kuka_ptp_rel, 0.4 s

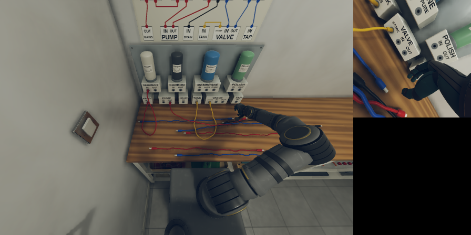R joints 70 53 44 95 -38 0 -24, 560 -275 902, 25 -21 -95, 97 10 23, 27, tips 13 20 104, 20 59 105, 5 59 105. Torso joints 572. Base. Head 0 52. Camera 15 158 1537, 61 0 -79, 0 -100 0

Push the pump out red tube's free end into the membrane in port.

PTP_REL {A1 9.12, A2 20.98, A3 16.00, A4 -14.45, A5 -5.14, A6 15.21, A7 -29.20}
GRIP(26.7)
